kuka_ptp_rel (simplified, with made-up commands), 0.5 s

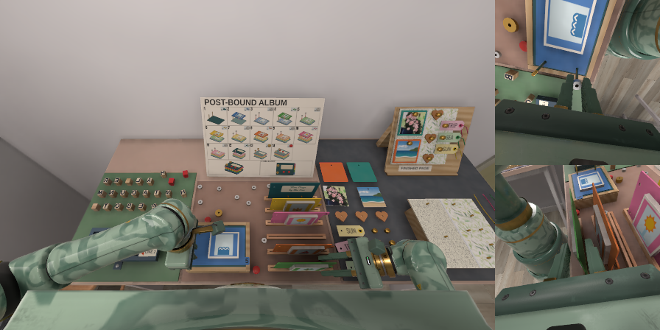R joints -25 21 10 104 117 -106 -70, 207 -208 869, 1 87 -50, 100 1 3, 26. L joints 21 38 -64 129 77 -124 25, 237 147 896, 0 1 -100, -100 0 0, 15. Torso joints 445. Base. Head 0 54. Camera 107 0 1472, 58 0 -81, 0 -100 0

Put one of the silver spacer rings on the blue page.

R: PTP_REL {A1 -0.02, A2 -0.03, A3 -0.09, A4 0.16, A5 -0.06, A6 0.07, A7 0.09}
R: GRIP(0.0)
L: PTP_REL {A1 0.02, A2 -0.16, A3 -0.07, A4 -0.17, A5 -0.11, A6 0.05, A7 -0.04}
L: GRIP(0.0)
